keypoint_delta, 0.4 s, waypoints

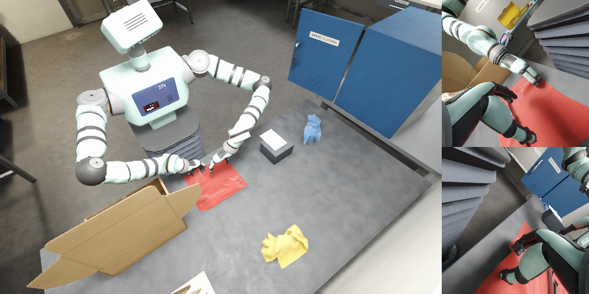R -189 912 552, 0 100 0, 84 0 54, 40, tips 12 14 105, 17 66 106, 3 65 105. L -68 850 542, -1 100 -1, 88 1 48, 68, tips 13 0 105, 18 -80 106, 4 -81 105. Base. Camera 925, -6 79 61, 100 7 0

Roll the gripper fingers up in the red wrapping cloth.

R500502500504499502496499498t500501500i500500500m500500500 L516474558491500502510501503t500495499i500506499m500506500 B500500500
